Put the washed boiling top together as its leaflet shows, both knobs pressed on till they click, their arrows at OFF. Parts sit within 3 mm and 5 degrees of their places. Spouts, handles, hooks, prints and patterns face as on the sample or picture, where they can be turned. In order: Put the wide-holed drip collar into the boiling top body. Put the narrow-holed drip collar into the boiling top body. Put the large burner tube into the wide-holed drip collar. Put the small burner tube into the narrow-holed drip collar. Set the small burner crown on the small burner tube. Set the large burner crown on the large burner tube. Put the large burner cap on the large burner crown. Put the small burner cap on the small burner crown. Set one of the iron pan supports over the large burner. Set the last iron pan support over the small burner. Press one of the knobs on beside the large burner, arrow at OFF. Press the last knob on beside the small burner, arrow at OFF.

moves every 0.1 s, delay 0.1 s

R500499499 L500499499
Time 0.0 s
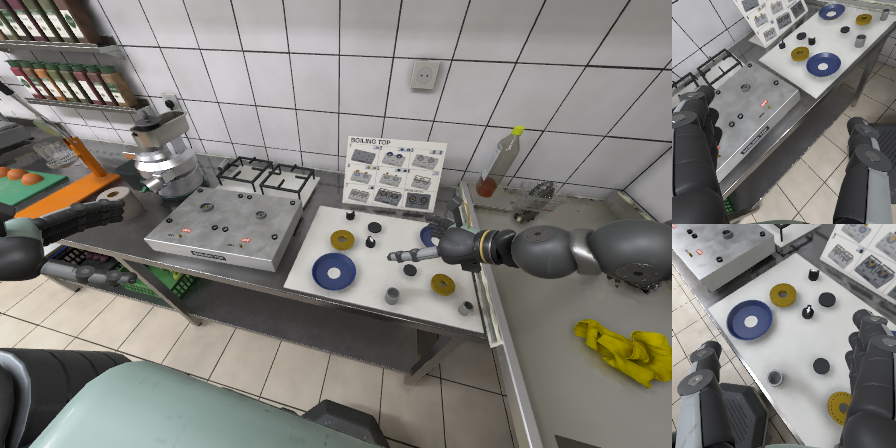C545 R549602338449561561576499565126t500425645i523574647m500574647r477574647e639525249 L403580314563551559551531419126t500576645i523426647m500426647r477426647e377569202 E516545

R501500499500502500500t500503500i500496500m500496500r500496500
R503502500499504500500t500507500i500493500m500493500r500493500e500502502
R505504501497507499500t500510500i500491500m500491500r500491500e500504505 L501499498
R507505503496510498500t500510500i500490500m500490500r500490500e498504509
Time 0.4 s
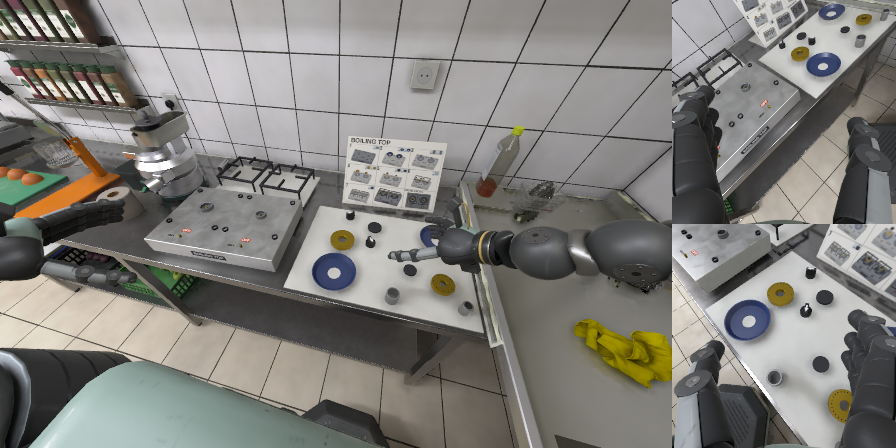C545 R550603339453562563580500560117t500431646i523566647m500566647r477566647e639526251 L403580314563551559551530419126t500576645i523426647m500426647r477426647e377569202 E516545

R508507504494513498500t500509499i500490499m500490499r500490499e495503513
R509509505493516499500t500507499i500490499m500490499r500490499e493501516
R510509506493517499500t500506500i500490500m500490500r500490500e491500519
R510508506494517499500t500506500i500489500m500489500r500489500e488495521
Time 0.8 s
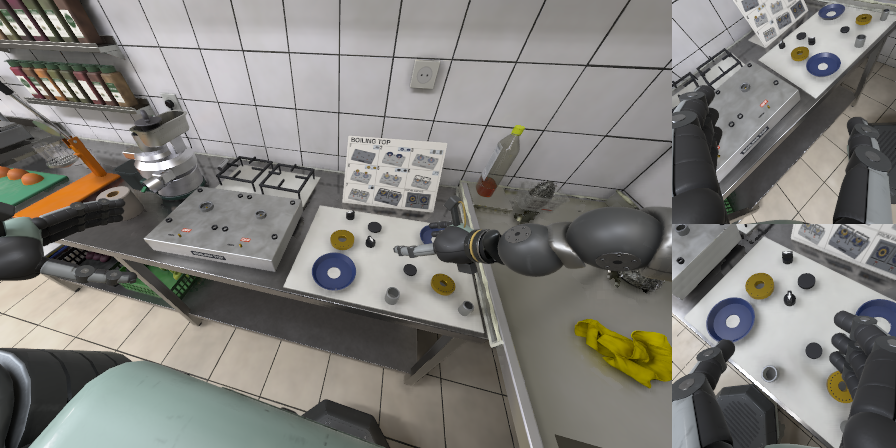C545 R554606341467569565590503543097t500440645i523555646m500555646r477555646e637527255 L403580314563551559551530419126t500576645i523426647m500426647r477426647e377569202 E516545

R510509506494517500500t500507500i500489500m500489500r500489500e486492521
R511509506493517500500t500509500i500488500m500488500r500488500
R511509506493517501500t500509500i500489500m500489500r500489500
R511508506494517501500t500510500i500488500m500488500r500488500
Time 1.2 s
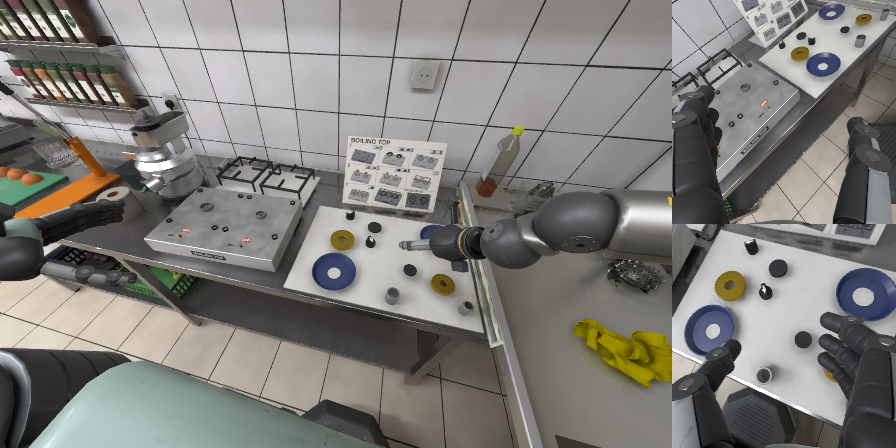C545 R559611344483575564598506518076t500447645i523541647m500541647r477541647e631524264 L403580314563551559551530419126t500576645i523426647m500426647r477426647e377569202 E516545

R511509506494517502500t500510500i500488500m500488500r500488500
R511509506493517502500t500510500i500488500m500488500r500488500
R511509506493517503500t500510500i500488500m500488500r500488500
R511509506494517503500t500510500i500489500m500489500r500489500
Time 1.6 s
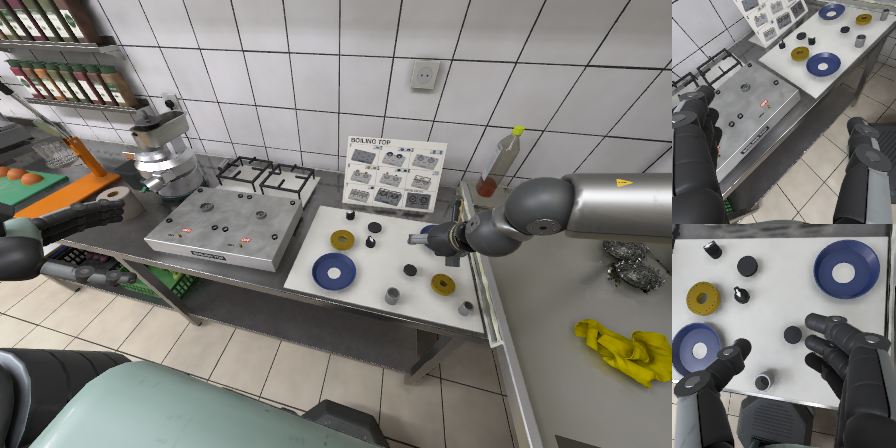C545 R564616348498582557599510489048t500460645i523525647m500525647r477525647e623522273 L403580314563551559551530419126t500576645i523426647m500426647r477426647e377569201 E516545

R511510506495517503500t500511500i500490500m500490500r500490500
R511510506495517504500t500512500i500495500m500495500r500495500
R511509506495517505500t500512500i500496500m500496500r500496500e490502511
R512509506495517505500t500512499
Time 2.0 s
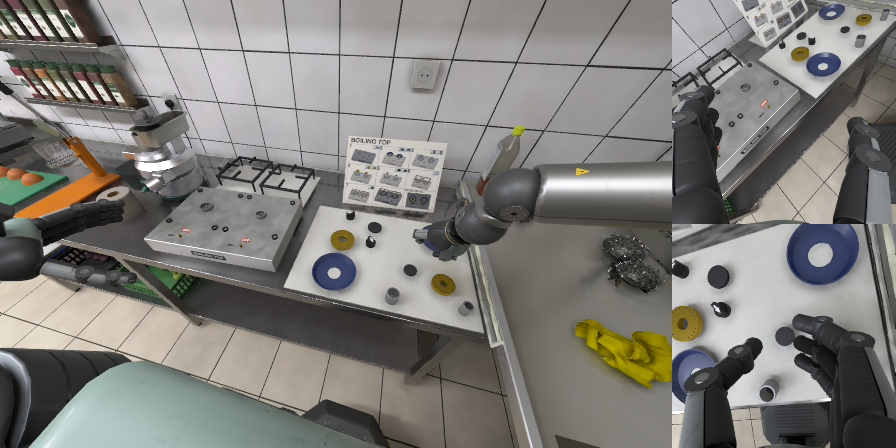C545 R568620351506586551593514466029t500470646i523517647m500517647r477517647e620523277 L403580314563551559551530419126t500576645i523426647m500426647r477426647e377569201 E516545

R512509506495517505500t500506499i500499500m500499500r500499500
R511510506496517506500t500509497i500494498m500494498r500494498
R511509506497516506500t500502500i500499500m500499500r500499500
R512510506497517506500t500504500
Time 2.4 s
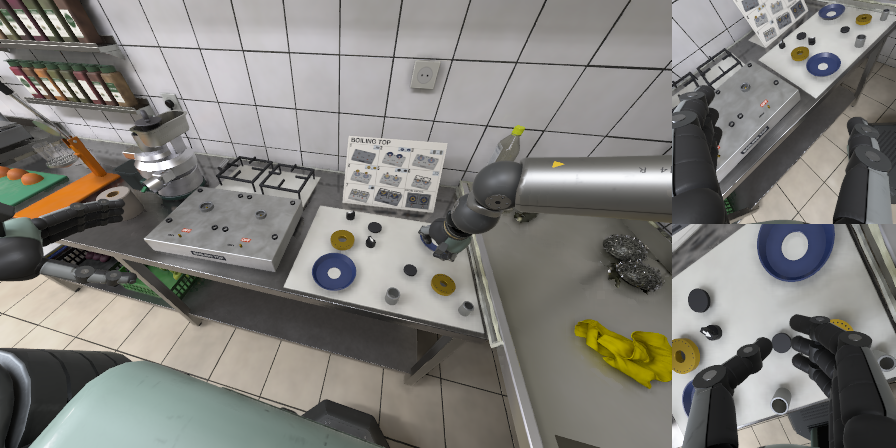C545 R574625354511590541578518440014t500481644i523513646m500513646r477513646e617527282 L403580314563551559551530419126t500576645i523426647m500426647r477426647e377569201 E516545

R512509507498517506500t500501500i500501500m500501500r500501500
R511509507498516506500t500509497i500495499m500495499r500495499
R511509506498516506500t500500501i500501500m500501500r500501500
R512510505499517507500t500501500i500501500m500501500r500501500
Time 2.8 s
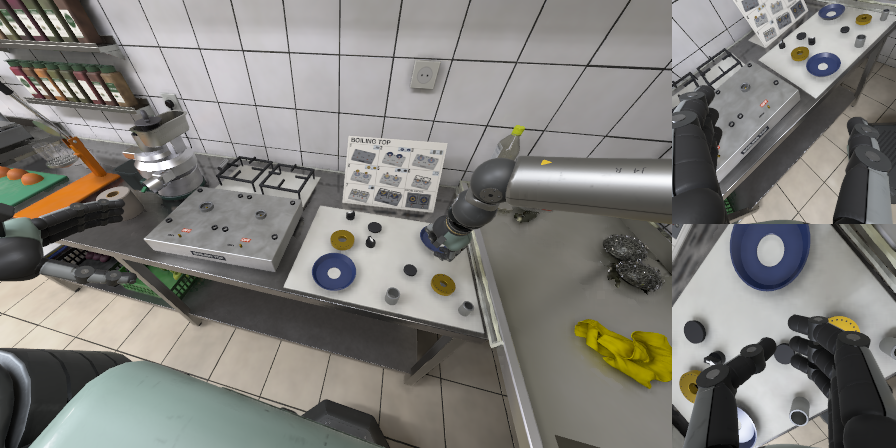C545 R578629357512593536560522423010t500485643i523512646m500512646r477512646e616530283 L403580314563551559551530419126t500576645i523426647m500426647r477426647e377569201 E516545

R512509506500517507500t500498502i500503501m500503501r500503501
R512510506500517507500
R512509506500517507500
R512510506501517507500e502509501
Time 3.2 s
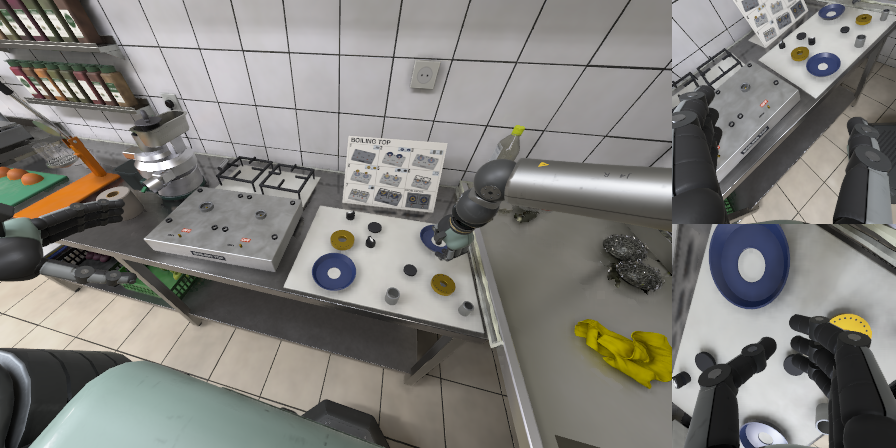C545 R583634361510595531533526409014t500483645i523515647m500515647r477515647e617536284 L403580314563551559551530419126t500576645i523426647m500426647r477426647e377569201 E516545

R512509506501516507500
R512510505502516506500
R512510506503517506500
R512510506503517507500
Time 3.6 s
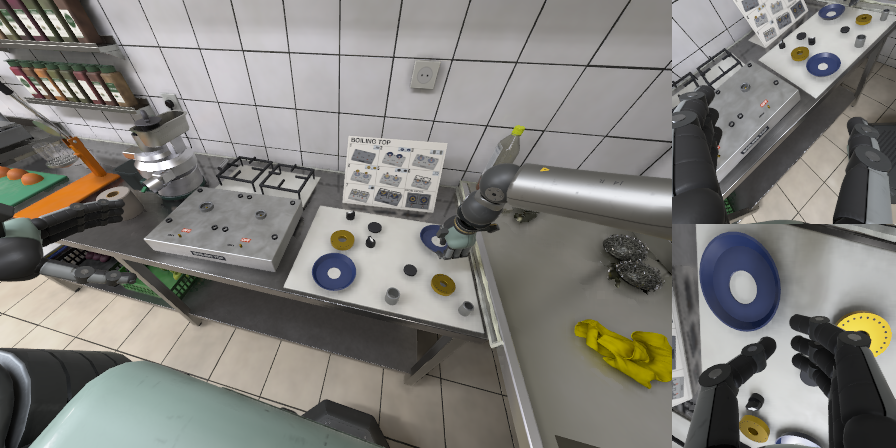C545 R587638363509595531510530405014t500483645i523515647m500515647r477515647e619539284 L403580314563551559551530419126t500576645i523426647m500426647r477426647e377569201 E516545

R511508505503516506500
R510508504503514505500
R507506503502510504500
R505504502502507502500
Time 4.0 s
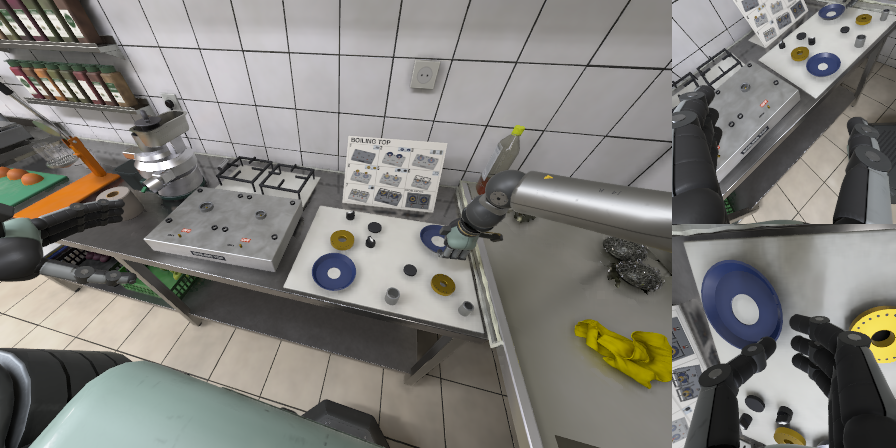C545 R592642366507594532485533407014t500483645i523515647m500515647r477515647e621545284 L403580314563551559551530419126t500576645i523426647m500426647r477426647e377569201 E516545

R503501501501504501500
hold
hold
hold
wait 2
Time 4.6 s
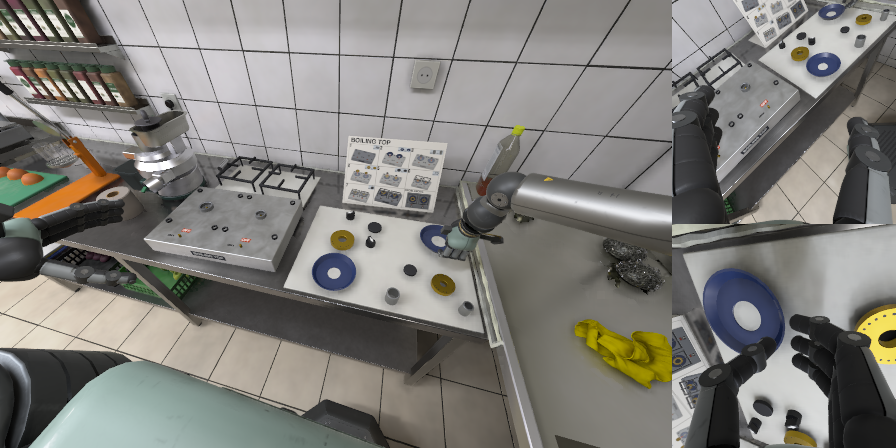C545 R593643367507594533480534408014t500483645i523515647m500515647r477515647e621546283 L403580314563551559551530419126t500576645i523426647m500426647r477426647e377569201 E516545

R501498498
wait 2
R500500499
R500505501501500500500
R501511504
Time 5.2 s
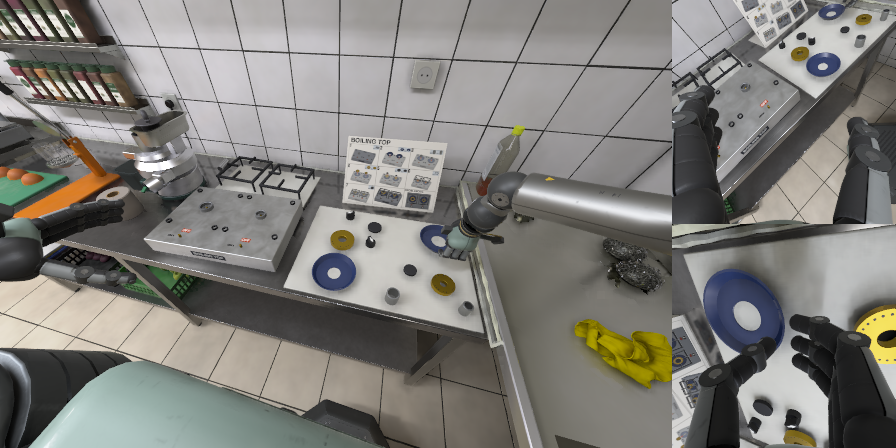C545 R593643367507594533480534408014t500483645i523515647m500515647r477515647e621546283 L403580314563551559551530419126t500576645i523426647m500426647r477426647e377569201 E516545

R502517506
R502521507501501500500
R502520506
R502516505
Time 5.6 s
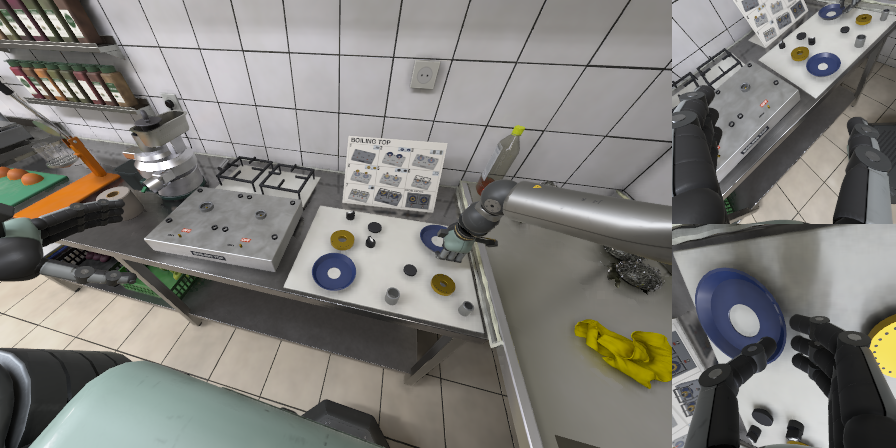C545 R593651370508594534479535408014t500483645i523515647m500515647r477515647e619552286 L403580314563551559551530419126t500576645i523426647m500426647r477426647e377569201 E516545

R501512503
R501509502
hold
hold
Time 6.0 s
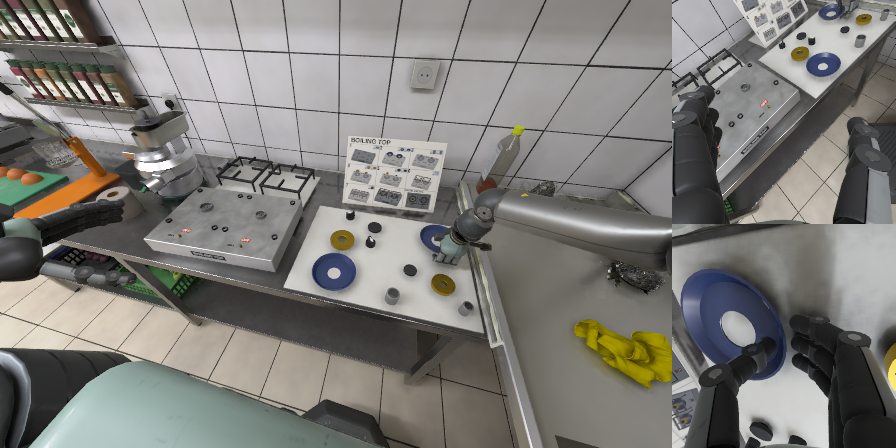C545 R593656372508594534479535409014t500483645i523515647m500515647r477515647e617555287 L403580314563551559551530419126t500576645i523426647m500426647r477426647e377569201 E516545

hold
R501499499t500504500i500496500m500496500r500496500
Rt500506500i500495500m500495500r500495500
R501500499t500506500i500495500m500495500r500495500
Rt500506500i500495500m500495500r500495500
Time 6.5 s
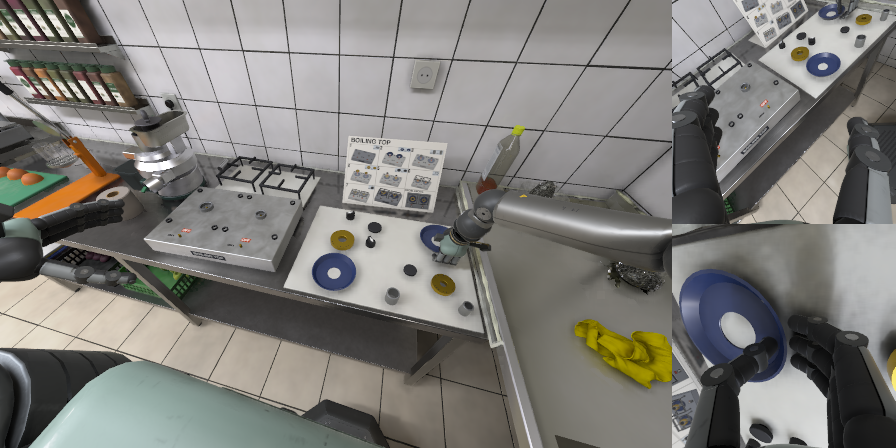C545 R593656372508594534479535409007t500486645i523511647m500511647r477511647e617555287 L403580314563551559551530419126t500576645i523426647m500426647r477426647e377569201 E516545

Rt500506500i500495500m500495500r500495500
R500499499t500504500i500497500m500497500r500497500
R500497499501500500500t500512494i500495497m500494497r500495497
R500493499503500500500t500522486i500489494m500487493r500489494
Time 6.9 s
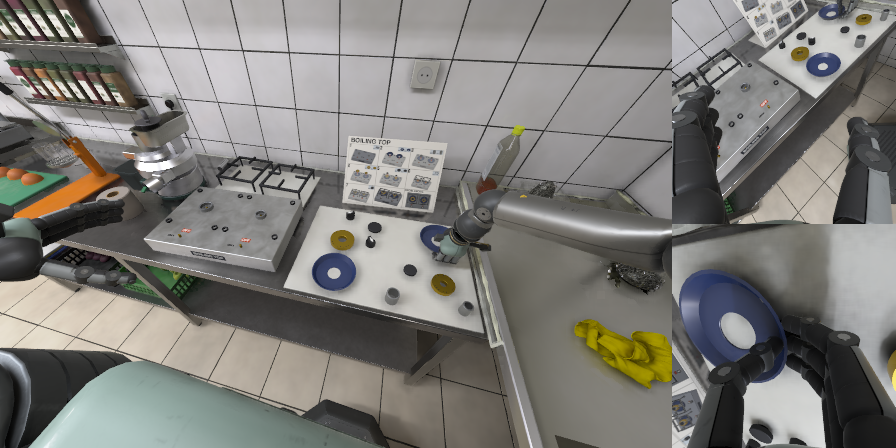C545 R593656372508594534479535409000t500491646i523507647m500508647r477507647e617555287 L403580314563551559551530419126t500576645i523426647m500426647r477426647e377569201 E516545

R501487498507500499500t500529479i500485491m500482490r500485491
R501481498510500498500t500527481i500486493r500486493e513488487
R500478498511500497500t500528481i500486493m500482491r500485493
R500477498511500497500
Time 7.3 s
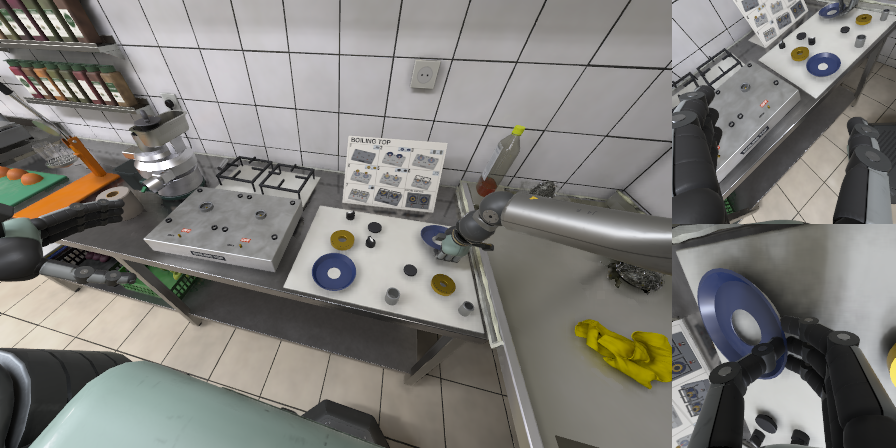C545 R593650372510589544480545413000t500493644i523505645m500507646r477505645e622550283 L403579314563551559551530419126t500576645i523426647m500426647r477426647e377569201 E516545

R497478498509499498500t500527482
R491478498508498499500
R482476499506496499500
R473473499503494499500
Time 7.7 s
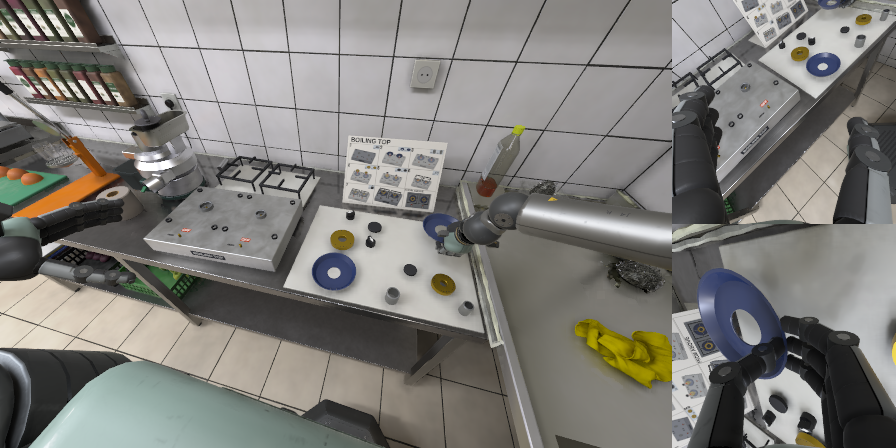C545 R590640372511582556483557419000t500493644i523505645m500507646r477505645e625547279 L403579314563551559551530419126t500576645i523426647m500426647r477426647e377569201 E516545

R466469499501492500500
R463469499500492500500
R466472499500492500500
R471476499500493500500e489484507
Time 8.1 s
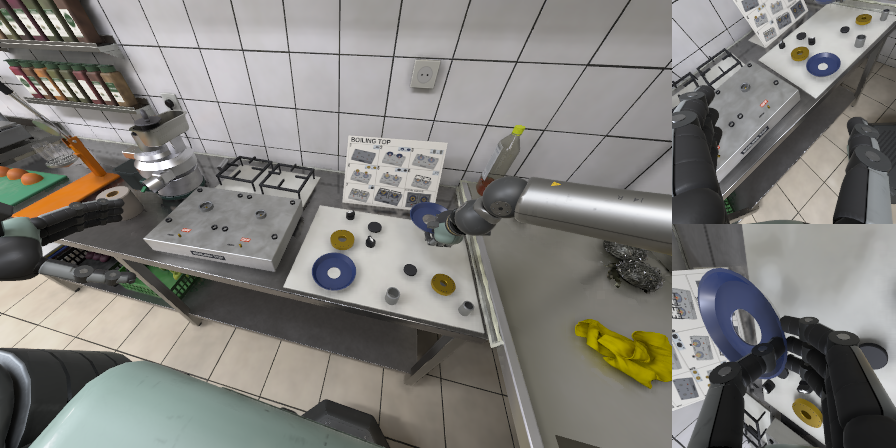C545 R575628372505581558493558419000t500493644i523505645m500507646r477505645e622540282 L403579314563551559551530419126t500576645i523426647m500426647r477426647e377569201 E516545

R478480499500495500500
R484486499500496500500
R492492499
R497496499
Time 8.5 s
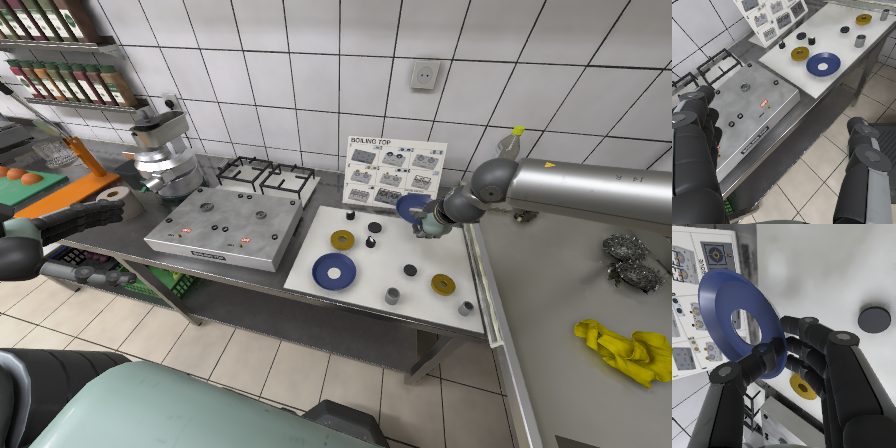C545 R566621371501582558499558418000t500493644i523505645m500507646r477505645e619536283 L403580314563551559551530419126t500576645i523426647m500426647r477426647e377569201 E516545

R500498499501500501500
hold
hold
B500501500
